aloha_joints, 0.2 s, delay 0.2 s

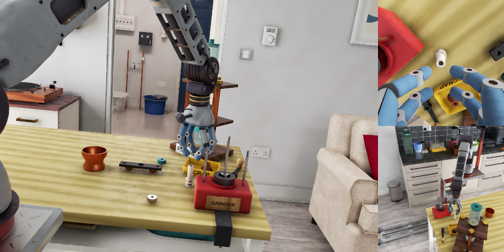R joints 35 45 90 -1 41 -86, 747 -369 109, 4 -4 -100, 62 78 0, 26, tips 18 -21 147, 18 21 146, -18 21 146, -18 -21 146. Torso joints 507. Base. Camera -230 -342 454, 96 0 -26, 3 -100 10
[0.616, 0.787, 1.573, -0.011, 0.723, -1.509, 0.20, 0.018, -0.021, 0.147, 0.018, 0.021, 0.146, -0.018, 0.021, 0.146, -0.018, -0.021, 0.146, 0.507, 0.000, 0.000, 0.000]

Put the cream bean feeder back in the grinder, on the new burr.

[0.617, 0.832, 1.527, -0.006, 0.771, -1.497, 0.21, 0.018, -0.021, 0.147, 0.018, 0.021, 0.147, -0.018, 0.021, 0.146, -0.018, -0.021, 0.146, 0.507, 0.000, 0.000, 0.000]
